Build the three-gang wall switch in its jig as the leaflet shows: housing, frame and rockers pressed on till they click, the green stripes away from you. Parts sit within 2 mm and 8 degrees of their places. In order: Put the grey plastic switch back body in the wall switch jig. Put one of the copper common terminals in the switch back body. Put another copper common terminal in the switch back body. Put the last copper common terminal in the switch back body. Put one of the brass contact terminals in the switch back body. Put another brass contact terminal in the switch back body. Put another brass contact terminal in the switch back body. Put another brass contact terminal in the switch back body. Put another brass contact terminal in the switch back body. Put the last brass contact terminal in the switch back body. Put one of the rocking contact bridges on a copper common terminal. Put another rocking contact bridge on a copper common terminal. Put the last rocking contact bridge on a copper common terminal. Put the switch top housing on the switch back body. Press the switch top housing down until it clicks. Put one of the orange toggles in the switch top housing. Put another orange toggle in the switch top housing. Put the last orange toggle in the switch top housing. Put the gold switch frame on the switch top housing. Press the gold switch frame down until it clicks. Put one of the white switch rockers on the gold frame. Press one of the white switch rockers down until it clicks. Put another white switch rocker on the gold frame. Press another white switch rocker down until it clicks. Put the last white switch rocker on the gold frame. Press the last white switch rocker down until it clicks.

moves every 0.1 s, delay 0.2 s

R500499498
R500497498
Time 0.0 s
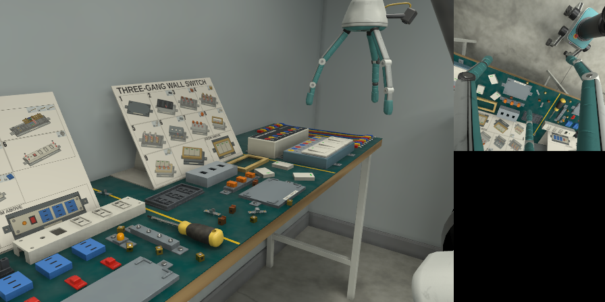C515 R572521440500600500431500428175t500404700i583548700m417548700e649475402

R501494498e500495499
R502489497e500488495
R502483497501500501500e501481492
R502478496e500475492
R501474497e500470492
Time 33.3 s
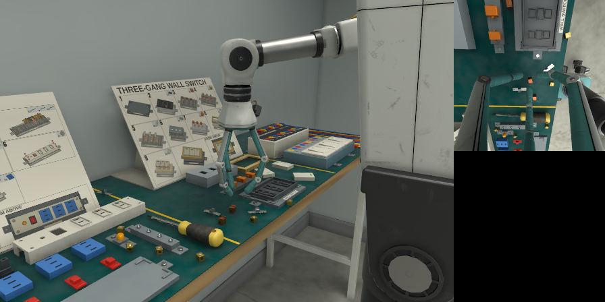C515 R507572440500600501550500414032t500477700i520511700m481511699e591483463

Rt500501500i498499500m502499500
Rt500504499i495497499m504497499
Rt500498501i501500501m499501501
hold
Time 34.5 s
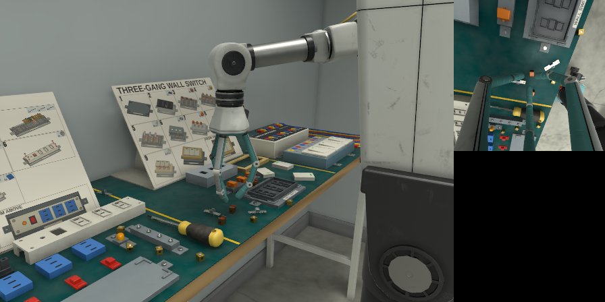C515 R506574438500600500558500419027t500480700i518510699m483510699e589485463

R502514498
R501510498
R500506499
hold
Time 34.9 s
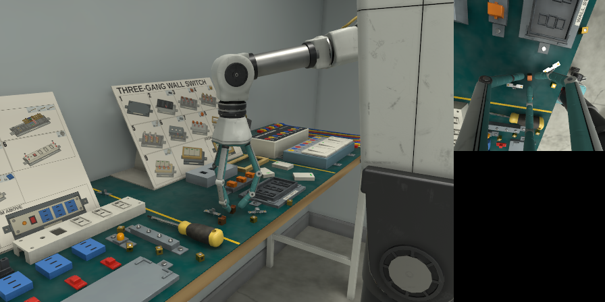C515 R507580438500600500558500418027t500480700i518510699m483510699e589487462

hold
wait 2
Rt500505500i496498500m504498500
hold
Rt500506500i496498500m504498500
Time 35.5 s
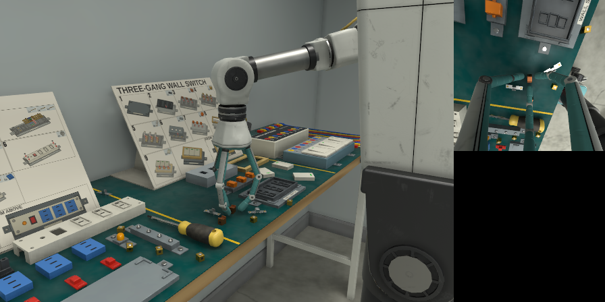C515 R507581438500600500558500418026t500481700i517509699m483510699e589487462

Rt500505500i496498500m504498500
Rt500505500i496498500m503498500
Rt500505500i496498500m503497500
Rt500501500i500499500m503497500
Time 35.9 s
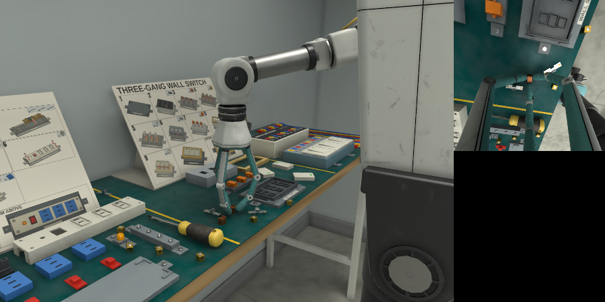C515 R507581438500600500558500418013t500488700i512507700m489507699e589487462

Rm504498501
Ri500500499m504498500
Rm505498500
Rt500504499i496497499m503498499
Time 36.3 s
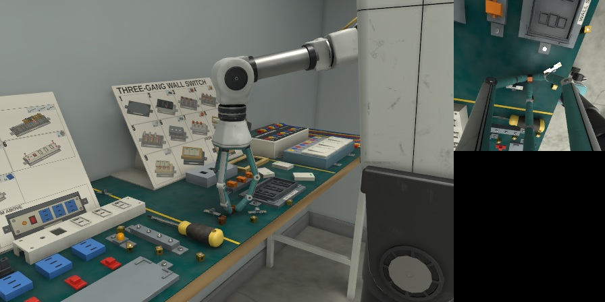C515 R506580438500600500558500418011t500489700i512507700m492505700e589487462

Rt500508497i491494497m506496497
Rm506496496
Rm507496497
Ri492494497
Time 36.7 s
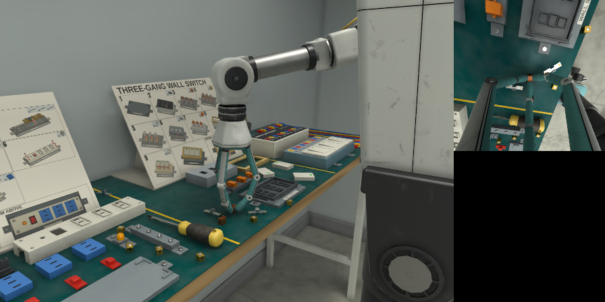C515 R507581438500600500558500418007t500491699i511507699m494503699e589487462

Ri491494497
hold
hold
R500489499t500507498m507496497
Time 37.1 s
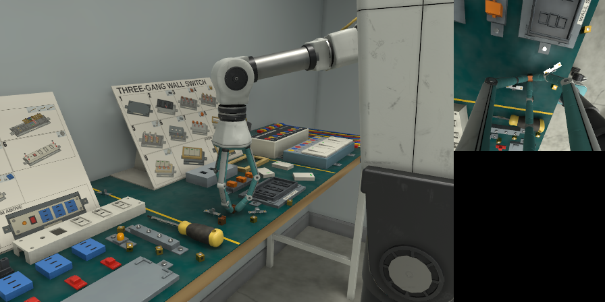C515 R507581438500600500558500418006t500491699i511507699m495503699e589487462

R501480499500501500500i491493496
R505473504500503501500i490493496m508496497
R512474510500505500500
R522479521500507500500
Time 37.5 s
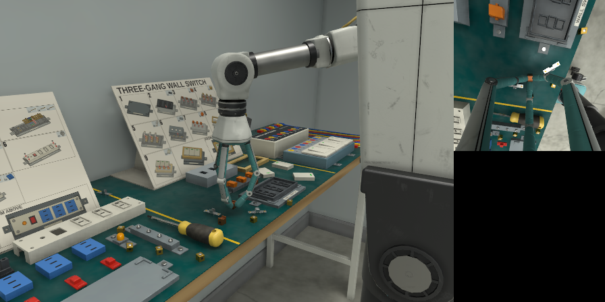C515 R507576438500600500557500418006t500491699i511507699m495503699e590485463

R531486531500508500500
R537493538500508500500
R540498540500508500500t500508498i489492496
R535502536500508500500m509496497
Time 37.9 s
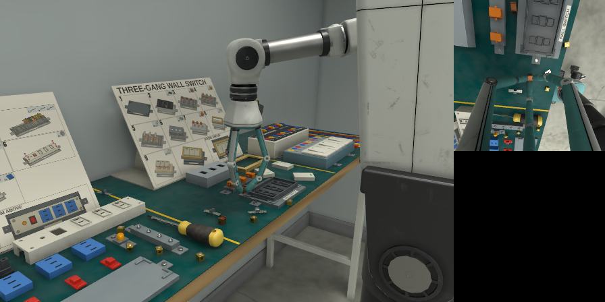C515 R516571448500600500550500413006t500491699i511507699m495503699e602479461

R528506528500507500500t500508497
R517509517500506500500i489492495
R508511508
R503509502
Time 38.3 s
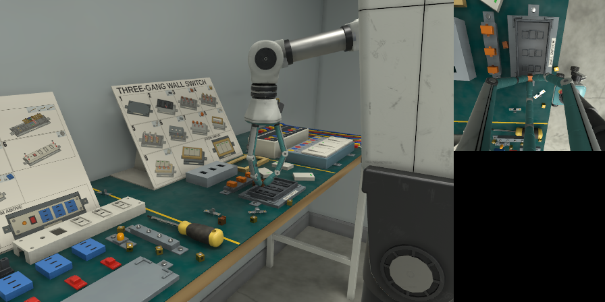C515 R526572458499600500542500409006t500491699i511507699m495503699e612475459

R500504500501501500500
hold
R500499498
hold
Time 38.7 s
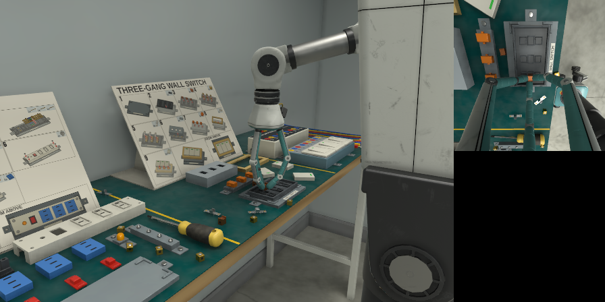C515 R527575459500600500540500408006t500491699i510507699m495503699e612476458

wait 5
R501499498
R502501497500499500500
R501502497
R501503498
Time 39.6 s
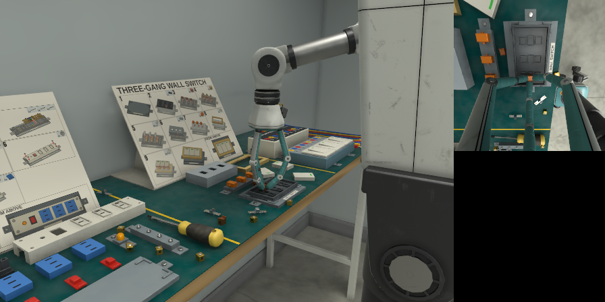C515 R527575459500600500540500408006t500491699i510507699m495503699e612476458

R500503499
R500503499
R500503499
R500503498
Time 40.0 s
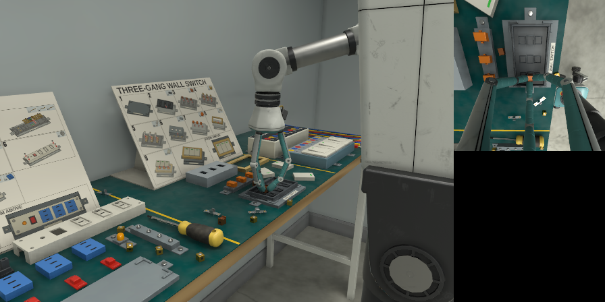C515 R527577459500600500541500409006t500491699i510507699m495503699e612476458

R500503498
R500502498
hold
R500498499
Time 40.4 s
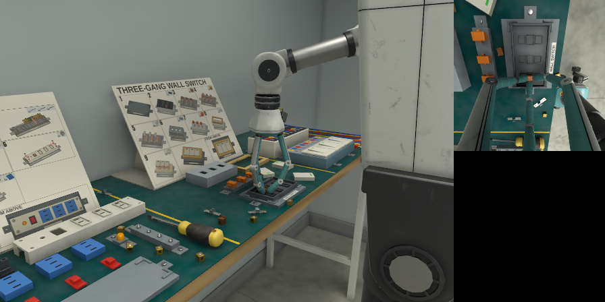C515 R527578459500600500541500409006t500491699i510507699m495503699e611477458

hold
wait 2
Rt500507498i488491495
hold
Rt500504499i494496498m504498499
